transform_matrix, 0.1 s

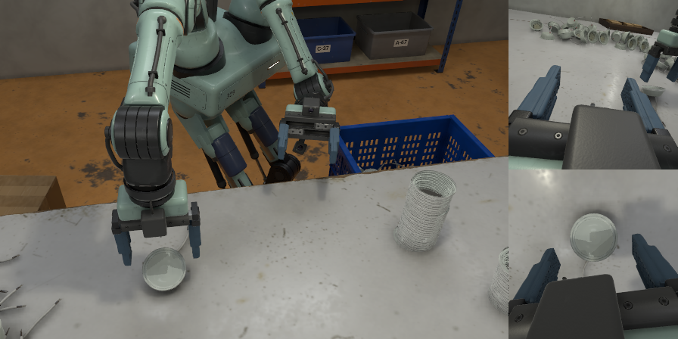R 291 -652 74, -2 1 -100, -73 -68 1, 94. L 390 -376 140, 44 -90 1, -90 -44 0, 80. Camera 689 -987 630, -44 65 -62, 83 56 1
right matrix: 0.681 -0.732 -0.016 0.291 -0.732 -0.681 0.009 -0.652 -0.017 0.006 -1.000 0.074; gripper: 0.094
left matrix: -0.008 -0.896 0.444 0.390 0.011 -0.444 -0.896 -0.376 1.000 -0.002 0.013 0.140; gripper: 0.080

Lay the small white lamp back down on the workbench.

right matrix: 0.681 -0.732 -0.017 0.291 -0.732 -0.681 0.010 -0.652 -0.019 0.006 -1.000 0.128
left matrix: -0.008 -0.896 0.444 0.390 0.013 -0.444 -0.896 -0.375 1.000 -0.001 0.016 0.140
